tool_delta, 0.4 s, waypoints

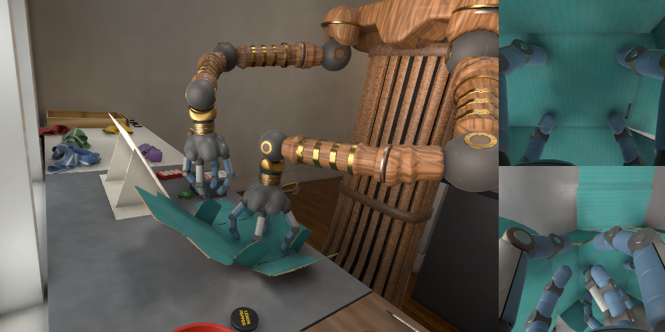R -83 334 814, 14 99 10, 97 -12 -20, 44, tips 0 -32 179, 34 0 179, 0 32 179, -34 0 179. L 84 442 730, 0 100 0, 98 0 -20, 120, tips 0 70 179, 69 0 179, 0 -70 178, -70 0 179. Base. Camera 1323, 3 29 96, 99 -11 0

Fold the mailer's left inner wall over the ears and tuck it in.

R499499507500500500499t500500499i498500500m500500499r502500500 L500501511500500500501t500499500i511498501m500500500r489497501 B500500500
